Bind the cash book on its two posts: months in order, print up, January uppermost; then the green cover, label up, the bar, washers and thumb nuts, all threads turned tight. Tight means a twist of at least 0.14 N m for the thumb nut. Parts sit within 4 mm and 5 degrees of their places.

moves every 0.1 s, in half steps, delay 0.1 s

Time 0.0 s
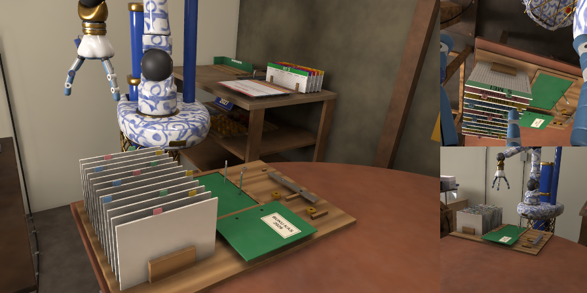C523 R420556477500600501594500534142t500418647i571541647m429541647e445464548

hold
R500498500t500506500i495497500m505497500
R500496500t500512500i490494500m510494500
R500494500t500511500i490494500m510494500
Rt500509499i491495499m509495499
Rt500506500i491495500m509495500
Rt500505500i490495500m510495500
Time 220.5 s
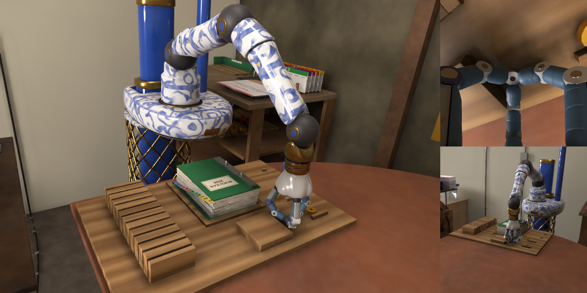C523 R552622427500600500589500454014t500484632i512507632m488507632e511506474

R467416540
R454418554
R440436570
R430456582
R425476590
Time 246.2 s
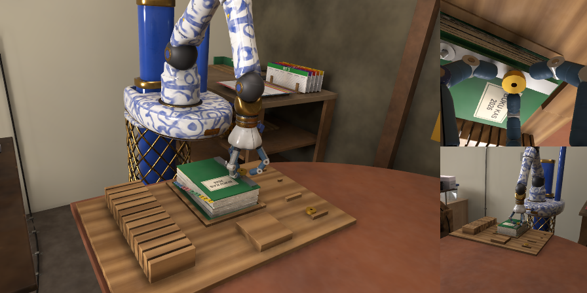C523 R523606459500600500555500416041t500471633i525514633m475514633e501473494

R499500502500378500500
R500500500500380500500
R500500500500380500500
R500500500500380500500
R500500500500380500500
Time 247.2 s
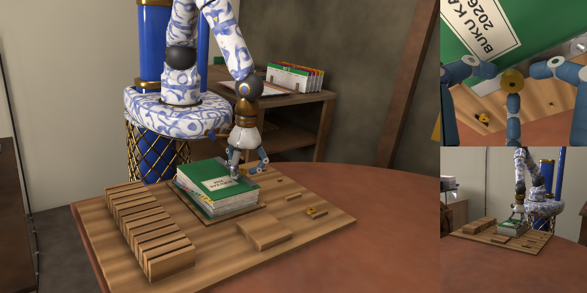C523 R522606459500600500535500594041t500471633i525514633m475514633e483476483

R500500500498378499500t500506500i495497500m505497500
R500498500500378500500
R500500500500380500500t500504500i496497500m504497500
R500500500500388500500i495497500m505497500
R499500502500430500500t500503500
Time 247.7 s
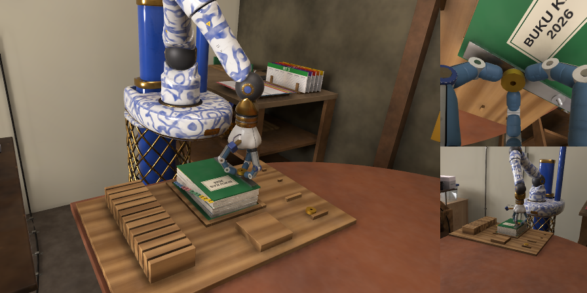C523 R522606459500600500434500575029t500477633i520511633m481511633e473481477

Rt500503500i495497500m505497500
Rt500499500i499500500m501500500
Rt500501498i496498497m504498497
Rt500504497i493496495m507496495
Rt500507496i491495493m509495493
R500500500500508500500t500506497i491495494m508495494
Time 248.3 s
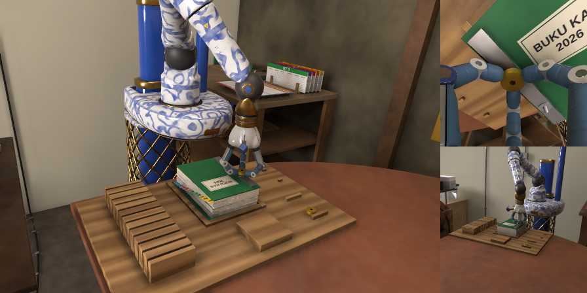C523 R522606459500600500420500560023t500479632i516509632m484509632e470483475

R502498501500548500500i492495495m508496495
R502498501500594500500
R502498501500618500500
R502498501500622500500
R502498501500622500500
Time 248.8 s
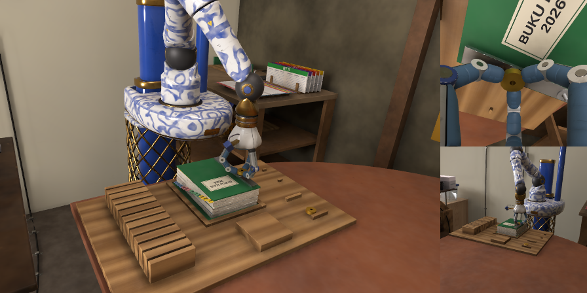C523 R523606459500600500463500593022t500480632i516509632m485509632e476480478

R504498501500622500500
R503498499502622501500
R503500499502620501500
R503500499500620500500
R503498499500622500500
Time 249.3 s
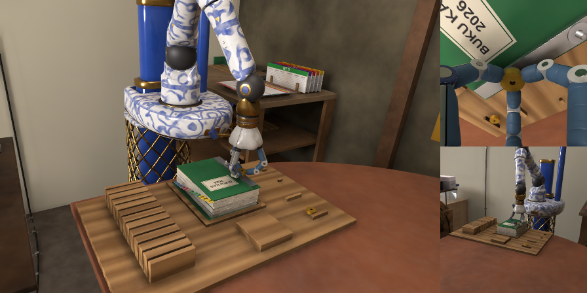C523 R523606459500600500566500575022t500479632i517508632m485509632e485476484

R503498499500622500500m506495496
R500500500500622500500
R500500500500622500500
R500500500502622501500
R500500500502620501500
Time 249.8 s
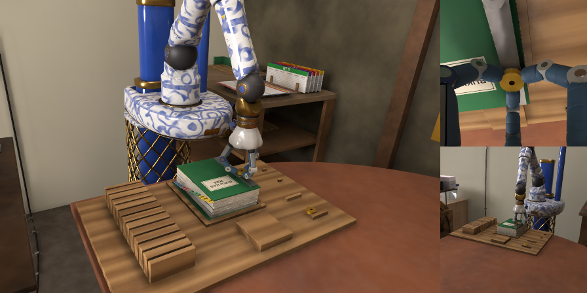C523 R523606458500600500597500475022t500479632i516508632m484508632e495474489

R500500500500620500500
R500500500500622500500
R498500499500622500500
R498500499500622500500
R499500502500622500500
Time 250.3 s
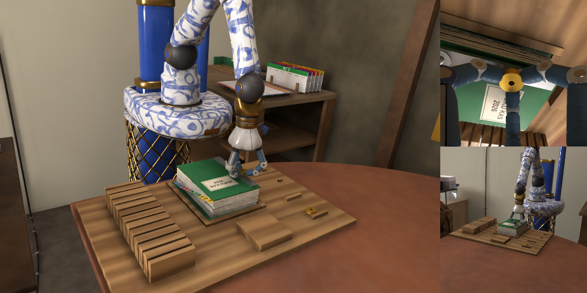C523 R523606458500600500522500402022t500479632i515508632m484508632e503474494

R499500502500620500500
R499500502502620501500
R499500502502622501500
R499500502500622500500
R501500503500620500500
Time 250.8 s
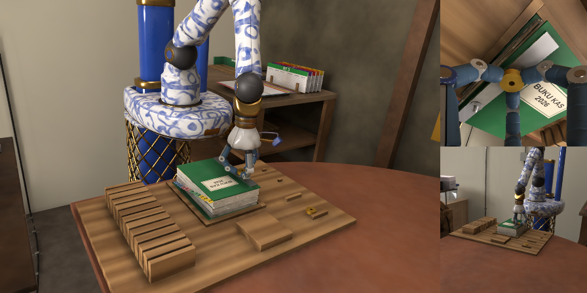C523 R522606458500600501423500436022t500479632i515509632m484508632e511475500

R501500503500622500500
R501500503502622501500
R501500503502622501500
R501500503500622500500
R501500503499622502500
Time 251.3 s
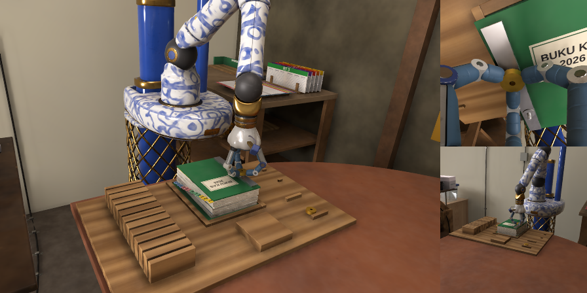C523 R522606459501600500408500539022t500480632i515509632m484509632e521478506

R501502503502620501500
R502500501502614501500
R502500501502572501500
R500500500500528500500
R500500500
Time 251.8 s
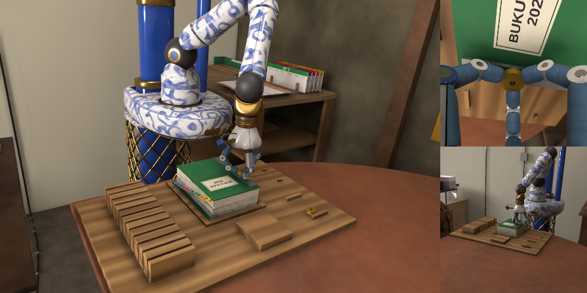C523 R523606459500600500480500598022t500480632i516509632m484508632e529483512

R500500500500500500500
Rt500504498i494496497m506496497
R500500500500498500500t500501499i498499499m502499499
R500500500500488500500t500499500i501500500m499500500
R500502500500450500500t500499500i501501500m499501500
R501502498499408502500t500498500i501501500m498501500
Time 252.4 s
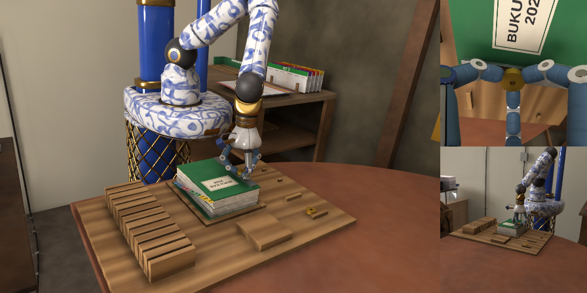C523 R523606459500600500479500598023t500479632i517509632m484509632e529483512

R501502496499386502500t500498500i502501500
R501500498500382500500t500494500i506502500m494504500
R500500500500382500500t500494500i508503499m493504500
R500498500500382500500t500496500m494504500
R500498500500382500500i503502500
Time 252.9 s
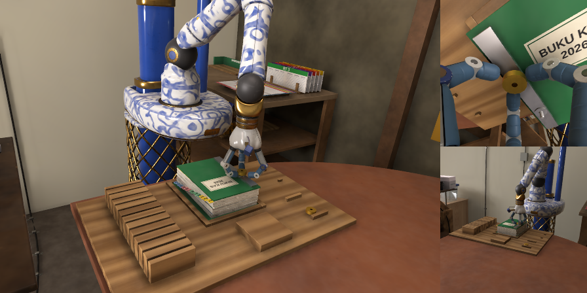C523 R523607459500600500408500540035t500473632i522512632m479512632e521479507

R500498500500382500500
R500500500500382500500
R499500502501382498500
R498500499501382498500
R498498499500382500500
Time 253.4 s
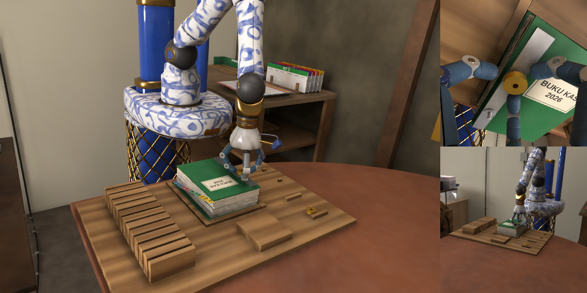C523 R523607459500600500421500438041t500471632i525514632m475514632e512475501

R500498500500382500500
R499500502500382500500
R500500500500382500500
R500500500500382500500
R500500500500382500500
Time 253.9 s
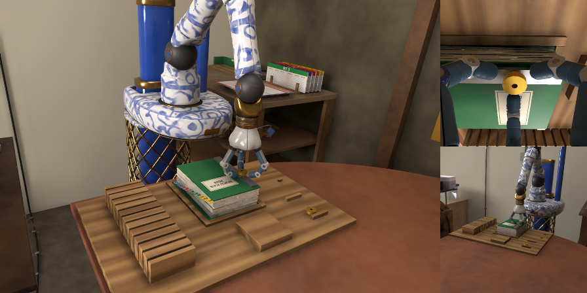C523 R523607459500600500516500401041t500471632i525514632m475514632e504474495

R500500500500382500500
R500498500500382500500
R500498500500382500500
R498500499500382500500
R498500499500382500500
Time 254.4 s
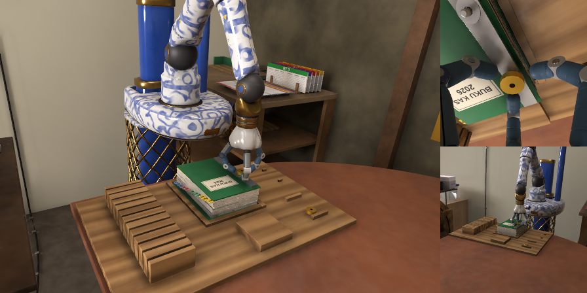C523 R523607459500600500595500468041t500471632i525514632m475514632e495474490

R500500500500384500500
R500500500500384500500
R500500500500382500500
R500500500500382500500t500504500i498499500m502499500
R500500500500382500500t500506500i496498500m504498500
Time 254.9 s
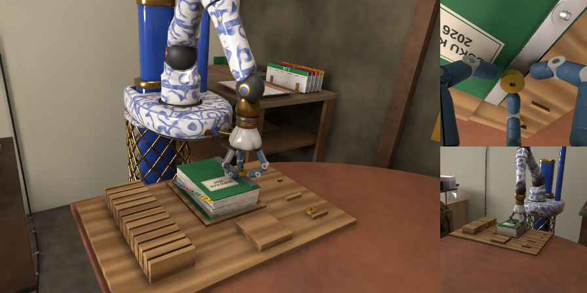C523 R523607459500600500574500567041t500471632i525514632m475514632e486476484

R500498500500382500500i496498500
R500500500499382497500t500504500i496498500m504498500
R500500500499390497500i496498500m504498500
R498500499500432500500t500502500i496498500m504497500
R500500500t500502500i496497500m504497500
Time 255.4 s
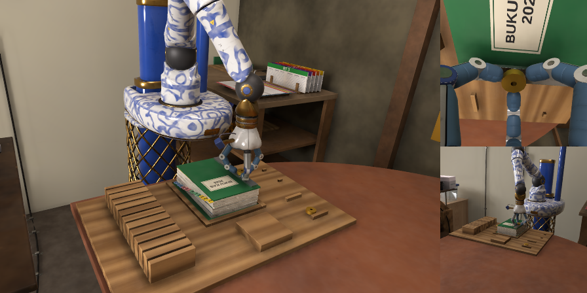C523 R523607459500600500478500598029t500478632i520512632m480512633e477480479

Rt500503500i496497500m504497500
Rt500503500i501500500m501500500
Rt500500499i498499498m502499498
R500500500t500503498i493496496m506497496
R500500500500508500500t500504497i491495495m508495495
R500498500500546500500
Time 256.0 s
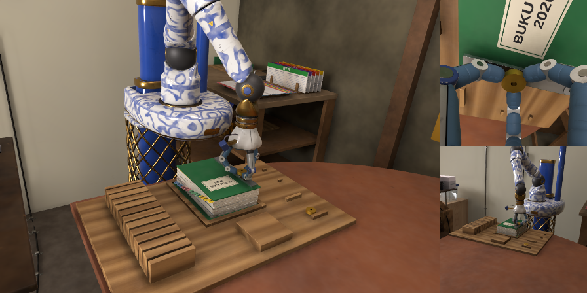C523 R523607459500600500468500595023t500480632i518510632m484510632e476480478

R501498498500588500500t500505498
R501498498500610500500i492496496m507495496
R500498500500614500500t500506497i491495495m508495495
R498500499500614500500t500506496i490494494m509494494
R498500499502614501500t500507496m510493494
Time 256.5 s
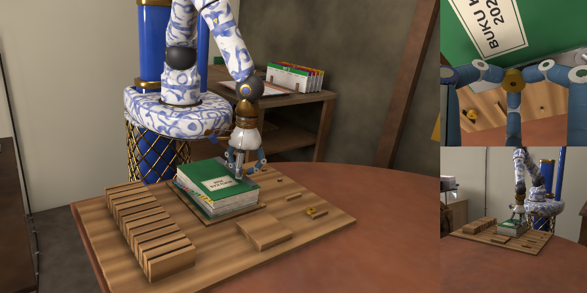C523 R523607459500600500540500592022t500481632i516509632m484509632e483477482

R498498499502614501500
R497498501500614500500m510493493
R497500501500614500500
R497500501500614500500
R497498503502614501500
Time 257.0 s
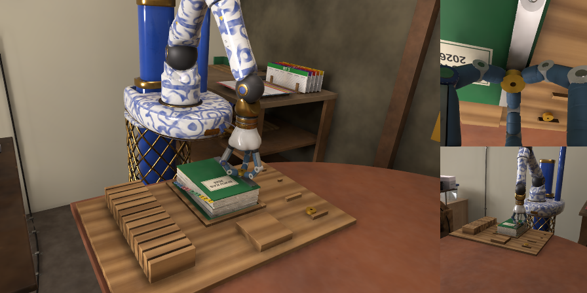C523 R523607458500600500599500513021t500481632i516509632m485509632e491475487

R497500503502614501500
R497500503500614500500
R498500506500614500500
R498500506500614500500
R499500504502614501500
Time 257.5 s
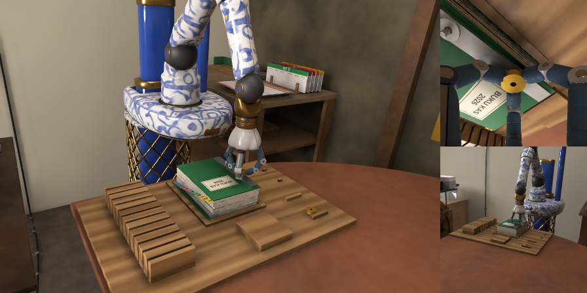C523 R522607458500600500562500422021t500481632i516510632m485509632e499474492

R501500504500614500500
R501500504500614500500
R501500504500614500500
R501500504500614500500
R502500505500612500500
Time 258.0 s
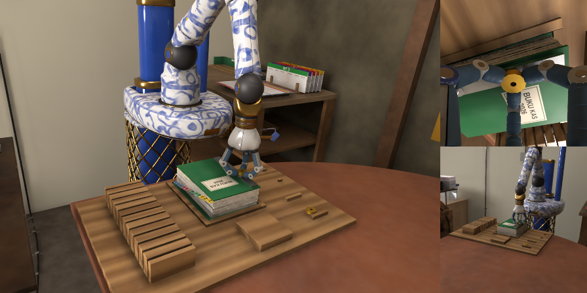C523 R522607458500600500464500407021t500481632i516509632m485509632e508474498

R503500503501614498500
R503500503501614498500i488496493m508490493
R502500501502608501500
R501500503502568501500t500505497i487502494m505489494
R501500503500526500500t500505497i486504494m506487494
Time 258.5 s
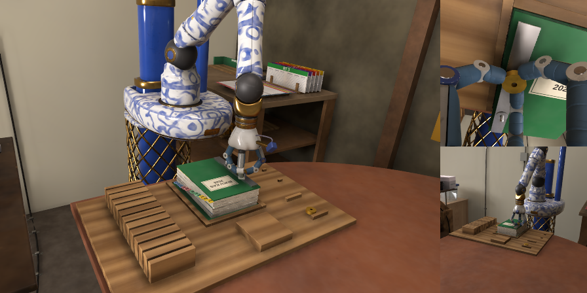C523 R523607459500600500402500481021t500482631i518503632m487513632e516476503

Ri486505494m505485493
Ri485506494
R501500504500506500500m505484493
R499500502502540501500
R499500502502568501500i485506494m505484493
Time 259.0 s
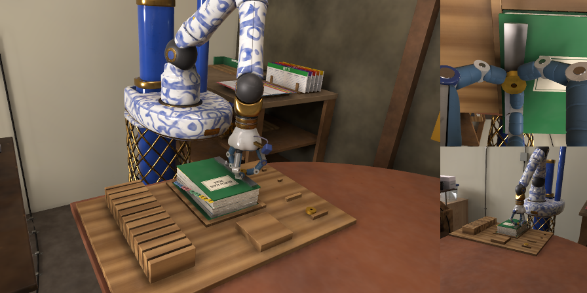C523 R523607459501600500400501494020t500482631i518504632m486513632e517477504

R501500503500554500500
R501500504500524500500
Rt500507496i489501494
hold
Rt500506497i492499496m506491495
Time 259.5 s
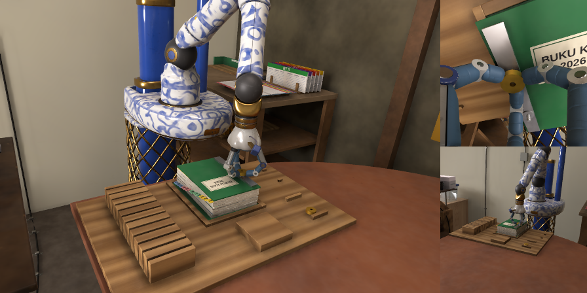C523 R522607459500600500404500527021t500480632i515510632m487512632e520478505

Rt500502499i497500499m501496499
Rt500499500i500499500m499500500
Rt500498500i501500500m498500500
Rt500498500i501501500m497499500
Rt500497500m497499500
Rt500495500i505503500m493501500
Ri507503500m491501500
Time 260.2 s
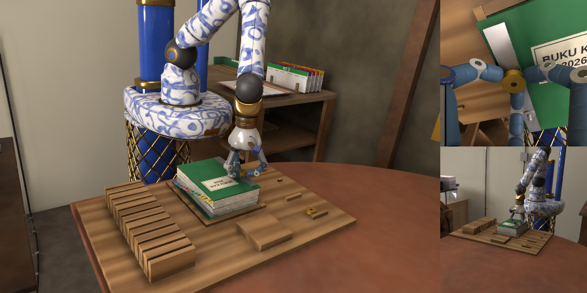C523 R523607459500600500404500527027t500478632i517511632m484514632e520478506

Rm493500500
Ri503501500m497499500
Rt500499501
hold
hold
R501488498500498500500
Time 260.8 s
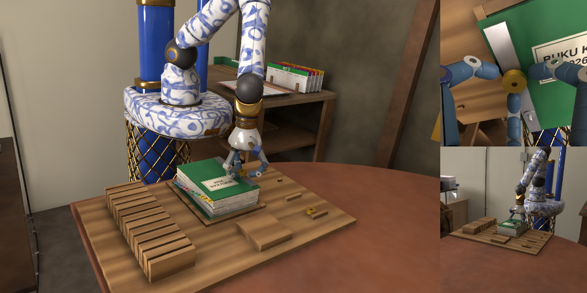C523 R523607459500600500404500527039t500473633i524514632m477514632e520478506

R505476498500492500500t500501500
R516468495500472500500i499499500
R531470490500450500500
R548480483500426500500
R560492478500408500500
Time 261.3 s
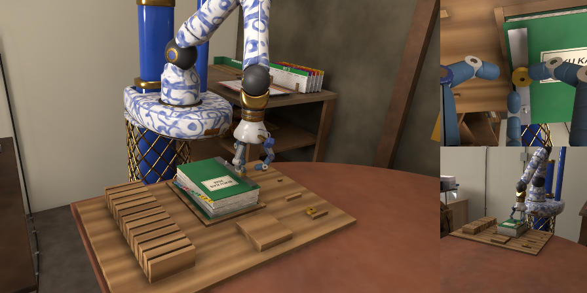C523 R527601457500600500400500501037t500473633i523513632m477514632e518475508

R567500477500398500500
R567500477498396499500
R567500477498396499500
R567502478500396500500
R567512477501396498500
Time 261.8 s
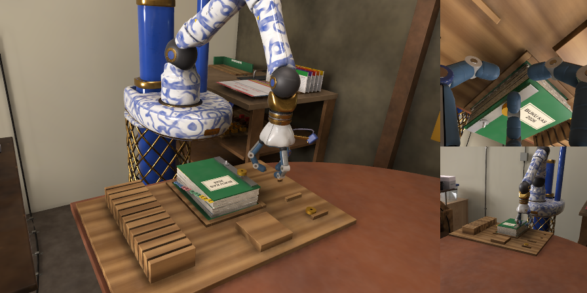C523 R545600451499600500439500421037t500473633i523513632m477514632e520479503

R567522477499396497500
R567532477499396497500
R567540478499396497500
R562544479501402498500
R555542481498414499500
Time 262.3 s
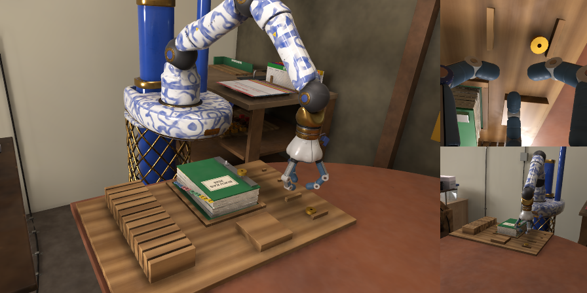C523 R560607446500600500519500402037t500473633i523513632m477514632e523491493

R539534486498440499500
R522524493499466497500
R508512496501486498500
R502504501
hold
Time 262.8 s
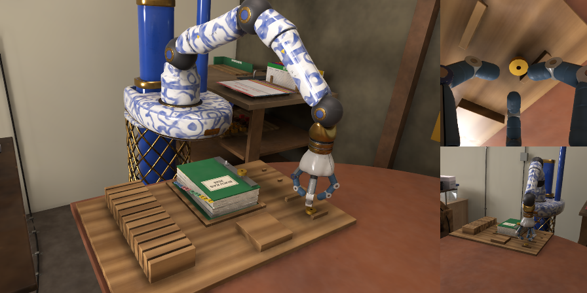C523 R569615442500600501562501422037t500473633i523513632m477514632e525501487

hold
R500510500
R501522498
R501528498
R500530500
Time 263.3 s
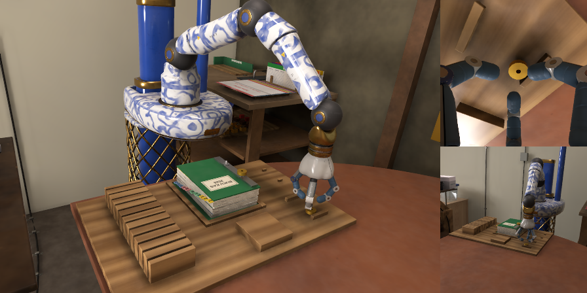C523 R569618442500600501562501422037t500473633i523513632m477514632e525503487

R500526500
R500522500
R500516500
R500512500
R500508500
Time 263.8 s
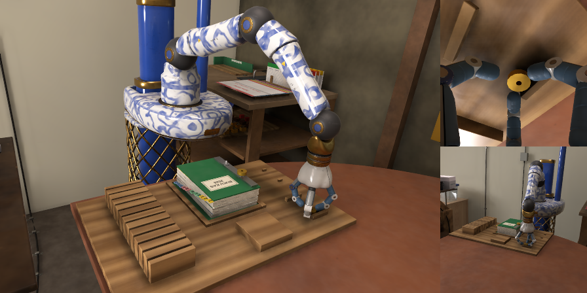C523 R570624442500600501562501422037t500473633i523513632m477514632e527507485

hold
hold
R500500500t500503499i498499500m502498500
Rt500505500i496498500m504497500
hold
Rt500503500i496498500m504498500
